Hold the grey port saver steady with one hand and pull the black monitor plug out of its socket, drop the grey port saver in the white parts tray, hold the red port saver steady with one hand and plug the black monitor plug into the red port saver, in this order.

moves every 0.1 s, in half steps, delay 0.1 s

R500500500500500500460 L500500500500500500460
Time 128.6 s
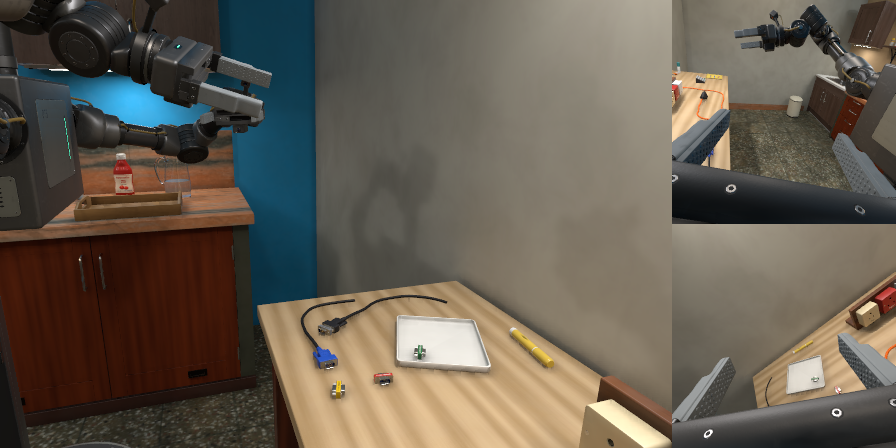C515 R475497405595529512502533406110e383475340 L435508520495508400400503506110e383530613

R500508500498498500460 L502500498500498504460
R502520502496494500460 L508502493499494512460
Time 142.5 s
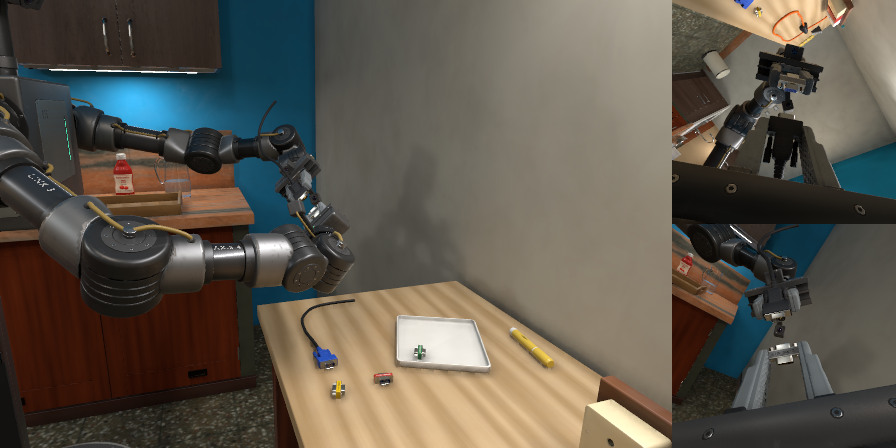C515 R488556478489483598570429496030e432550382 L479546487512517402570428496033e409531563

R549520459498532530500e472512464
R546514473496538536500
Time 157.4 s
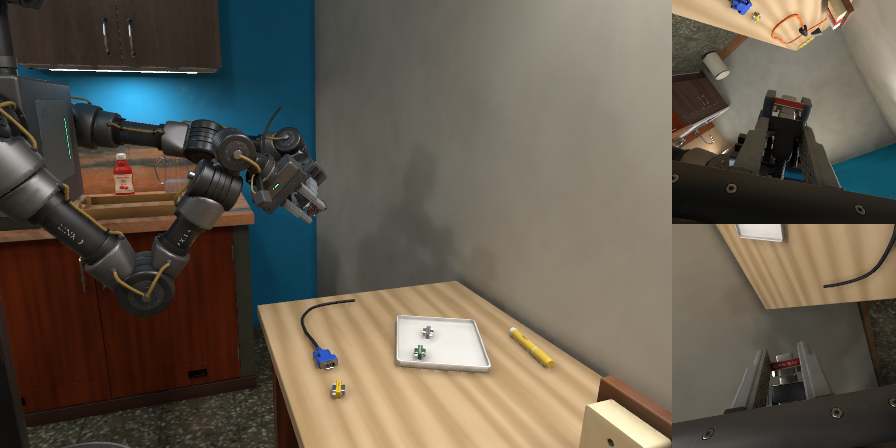C515 R488556479569564534431572504030e407584453 L483550483512516402569428496033e411525556

L506506496
L508506493
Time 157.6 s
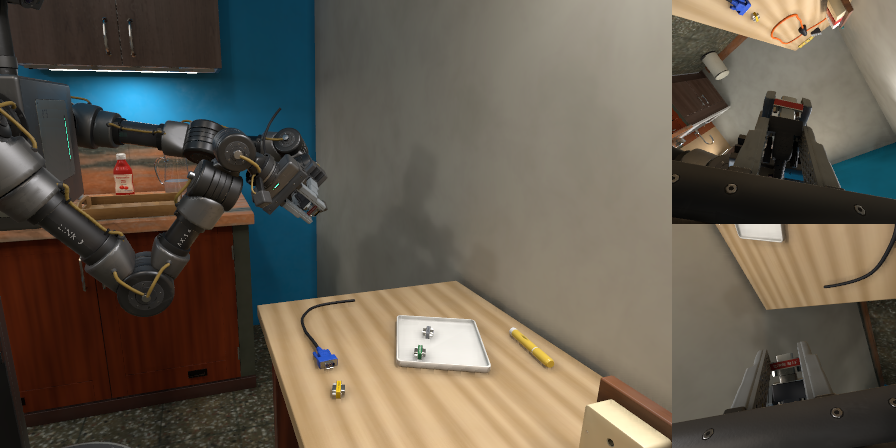C515 R489556479569564534431572504030e407584453 L483550483512516402569428497033e411525555

L509508491
L509510489
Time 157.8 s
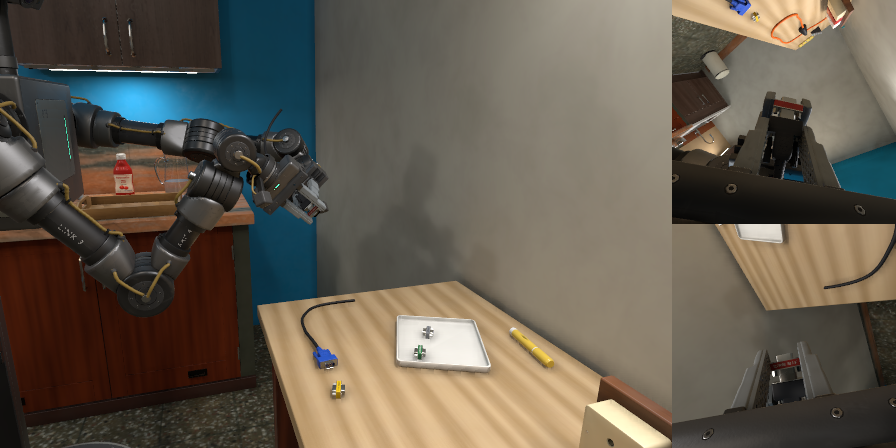C515 R489557479569564534431572504030e407584453 L483551483511516402569428496033e411524554

L509510489
hold
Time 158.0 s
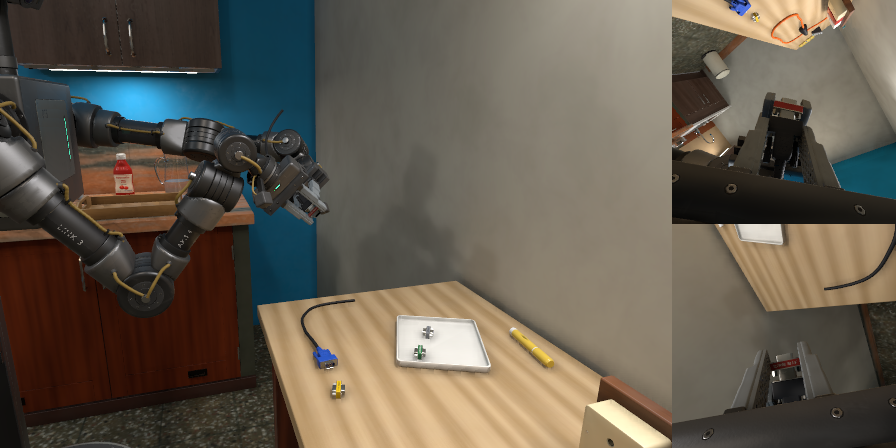C515 R489557478569565533430572504030e407585452 L484551482511516402569428496033e412524553

hold
hold
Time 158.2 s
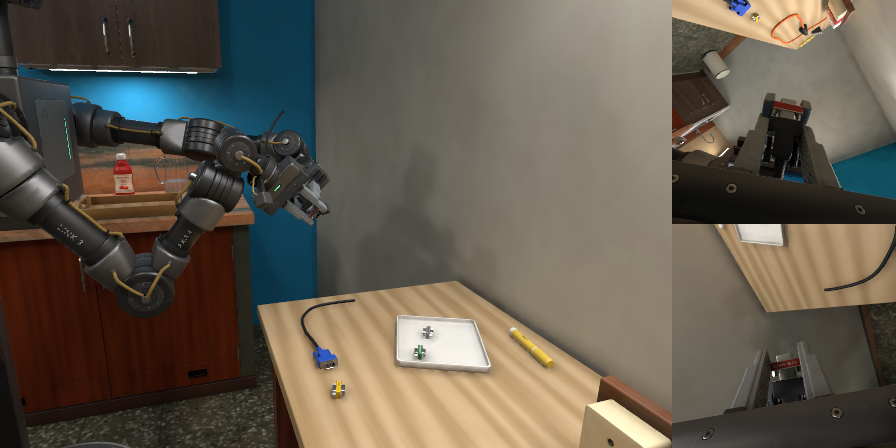C515 R489557478569565533430572504030e407585452 L484551482511516402569428496033e412524552

L507508492
L509512489
L509514489
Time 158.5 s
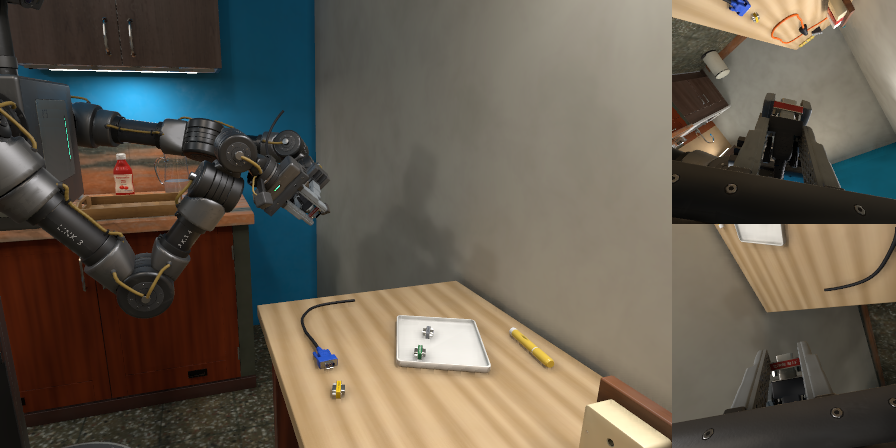C515 R489557478569565533430572504030e407585452 L484552482511516402569428496033e412524552

L509512489
L509512489
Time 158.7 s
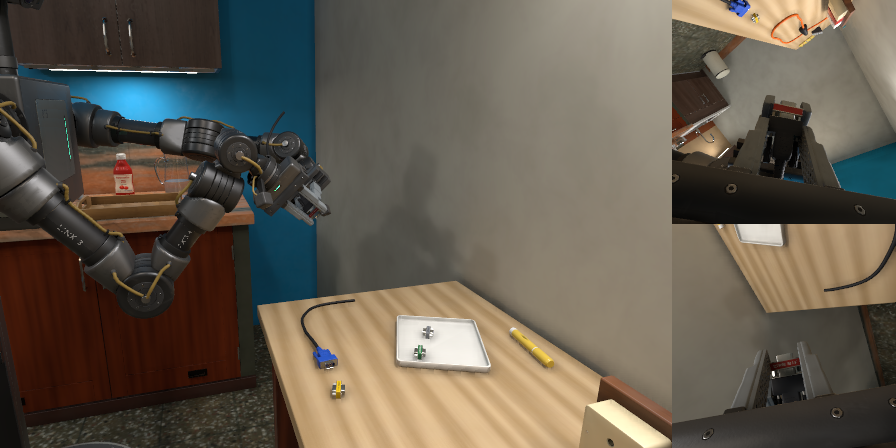C515 R489557478569565533430572504030e407585452 L485552482511515402569428496033e412524551

L507512490
hold
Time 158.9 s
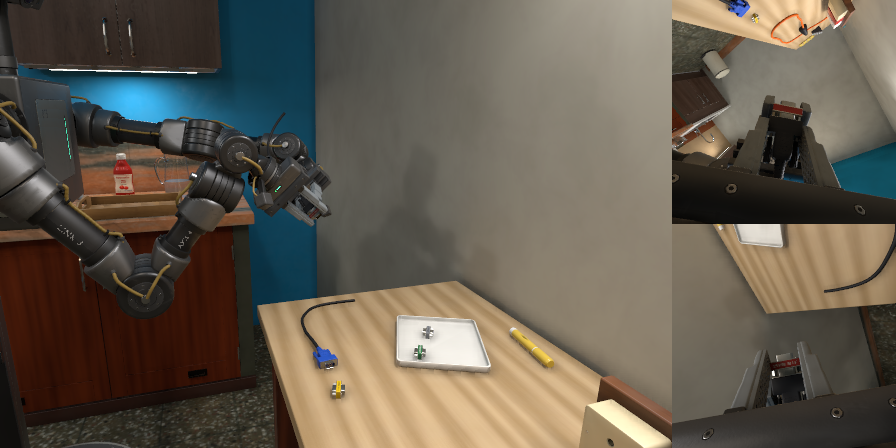C515 R490558478569565532430572504030e407585451 L485552481511515402569428496033e412524550

hold
hold
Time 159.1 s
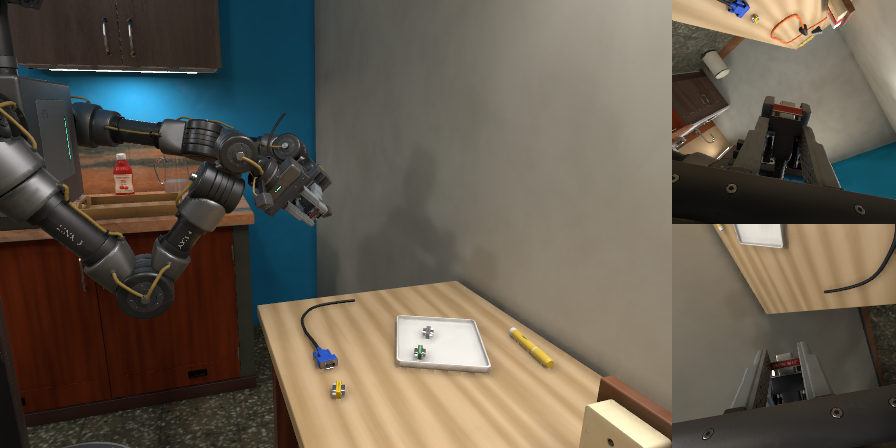C515 R490558478569565532430572504030e407585451 L485553481511515402569428496033e412524550

L502502496502496502500
L496494500e497508522
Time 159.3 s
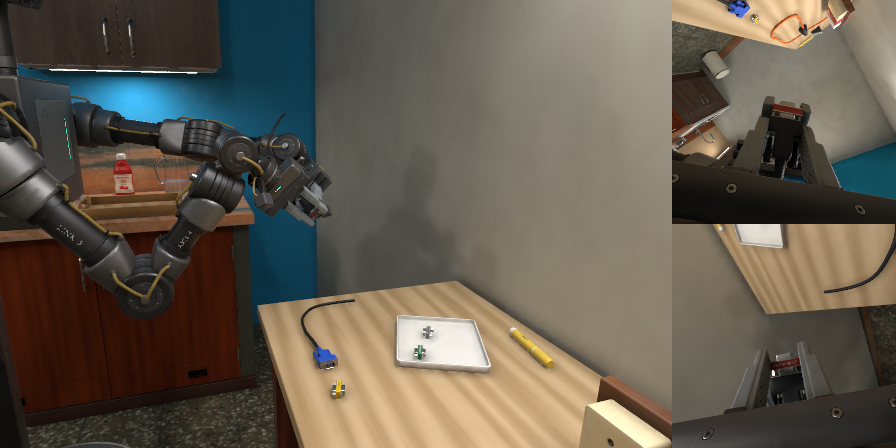C515 R490558478569565532430572504030e407585451 L485553481511515402569428496033e412524550

L492490505e496514534
L490490507e494518536
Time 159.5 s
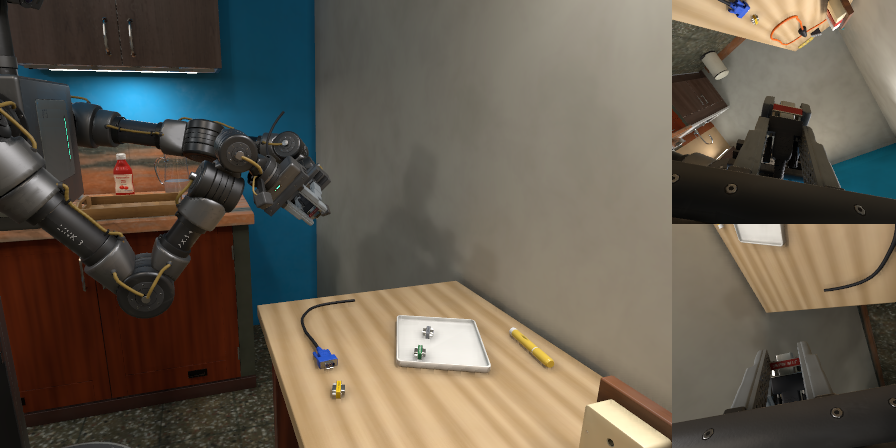C515 R489557478568565533430572504030e407585452 L484552482512516402569428497033e412524552

L490492507500500500500
L492492505
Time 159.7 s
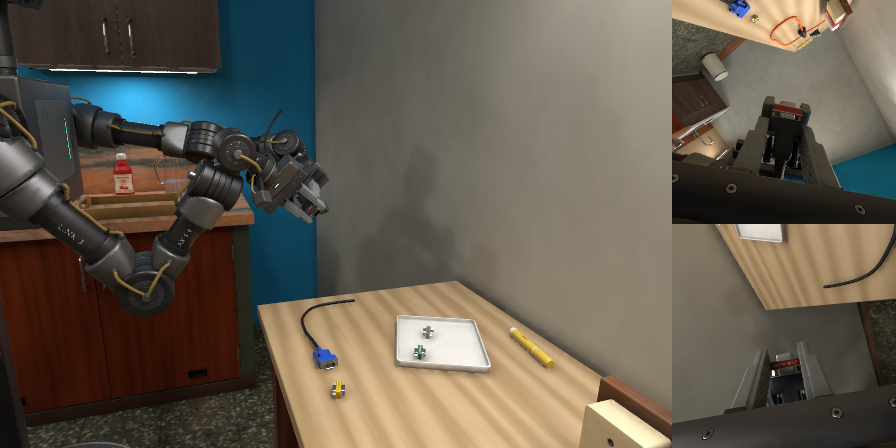C515 R488556479568564534430572504030e407584453 L484551483513516402569428497033e411526555

hold
L496496502
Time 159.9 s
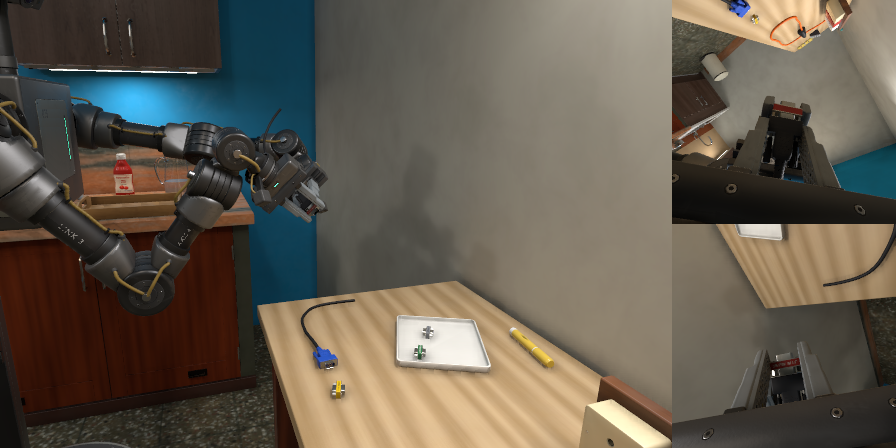C515 R488556479568564535431572504030e407584454 L483551483513516402569428497033e411527557

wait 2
L500500500
L502502498500500500522
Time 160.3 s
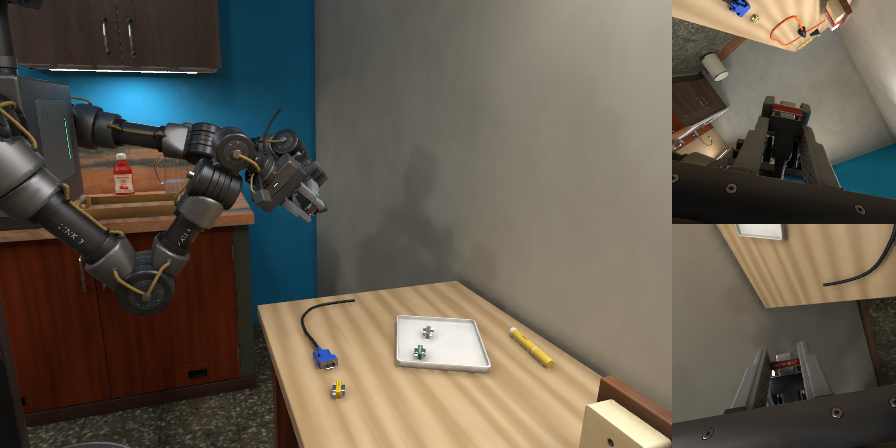C515 R488556480568564535431572504030e406584454 L483551483513516402569428497033e411527557

hold
hold
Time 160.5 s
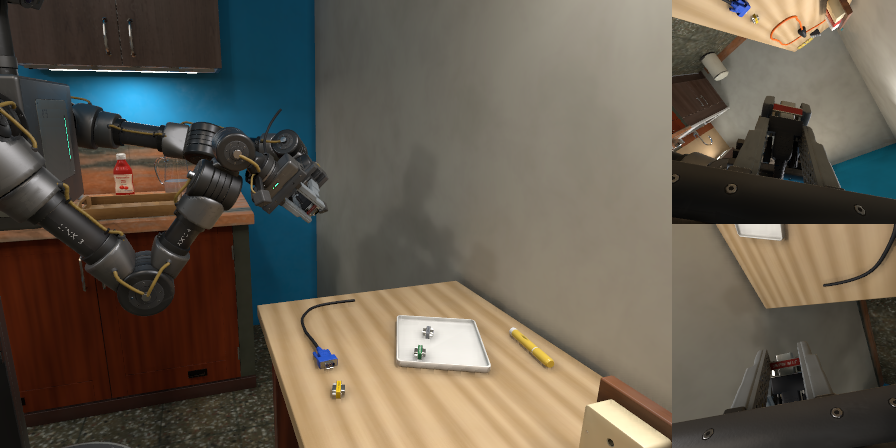C515 R488556479568564535431572504030e407584454 L484551483513516402569428497033e411527557

L500500500
hold
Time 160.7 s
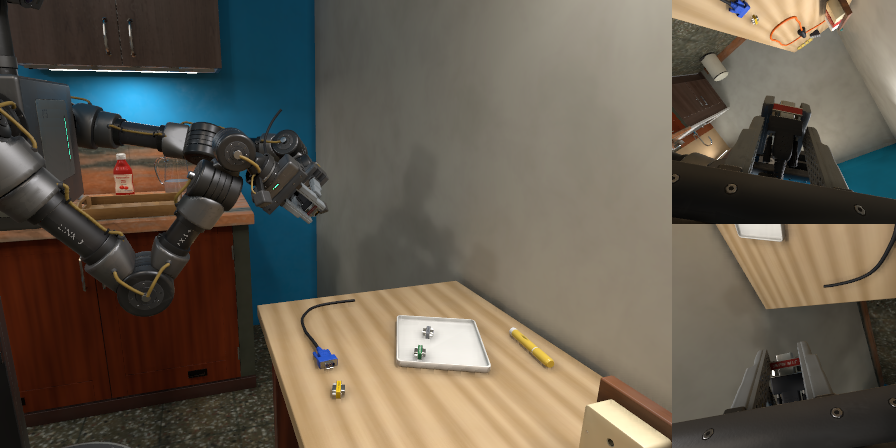C515 R488556479568564534431572504030e407584453 L484551482513516402569428497050e411527557

hold
L498500500
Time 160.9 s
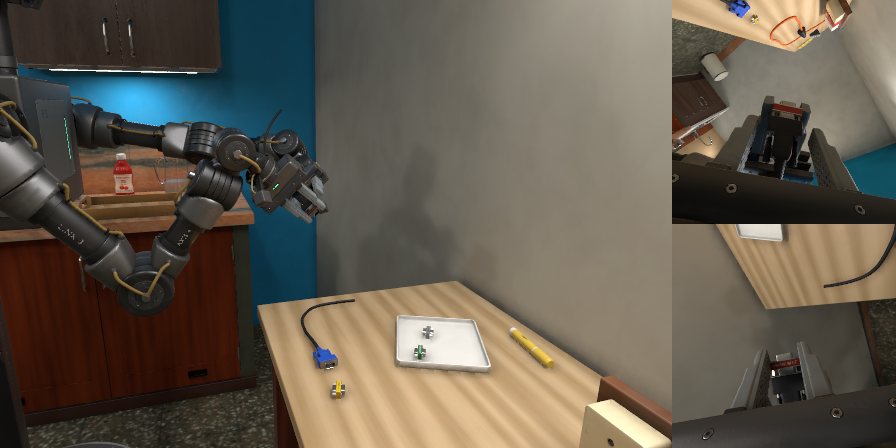C515 R488556479569564534431572504030e407584453 L484551483513516402569428497055e411526556

L497498512
L496496528
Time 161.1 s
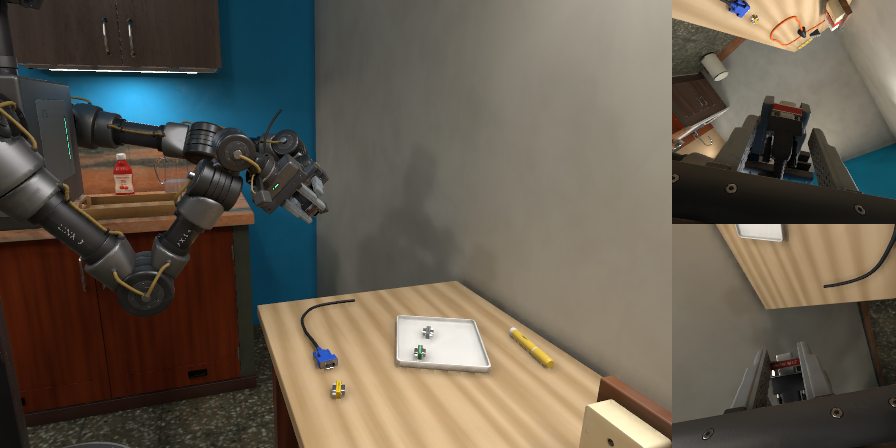C515 R488556479569564534431572504030e407584453 L484551482513516402569428497055e411527556

L493490551
L490488565
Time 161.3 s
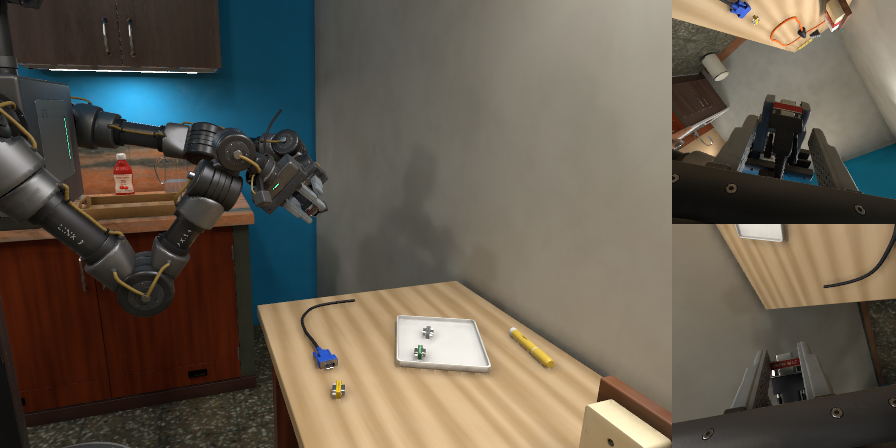C515 R488556479569564534431572504030e407584453 L483551485513516402569428497055e411527558

L489488573
L488488569
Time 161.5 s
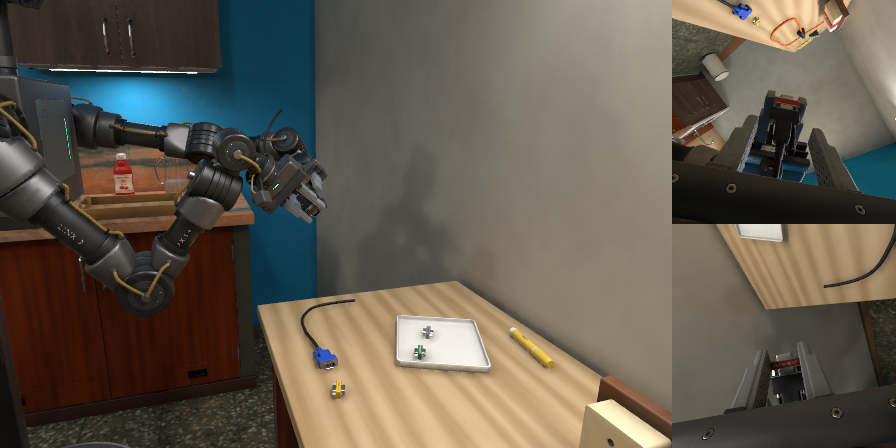C515 R488556479569564534431572504030e407584453 L483550490513516402569428497055e410527563

L491490553
L492492535
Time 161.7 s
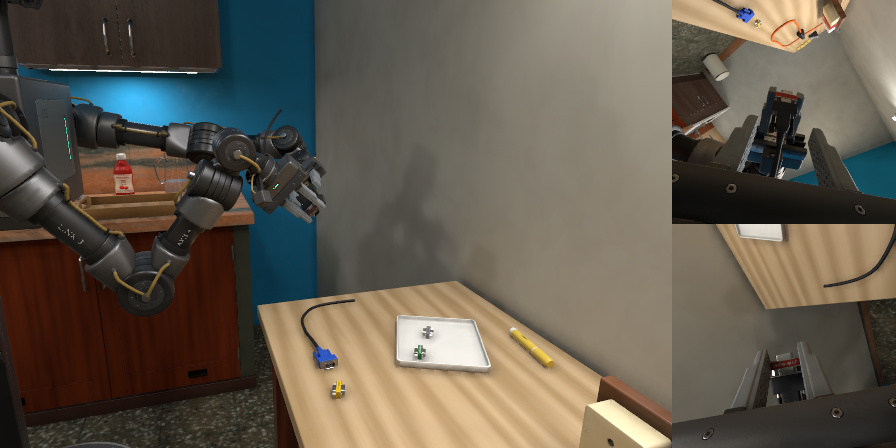C515 R488556479569564534431572504030e407584453 L482549497513516402569428497055e409527568

hold
L498498506
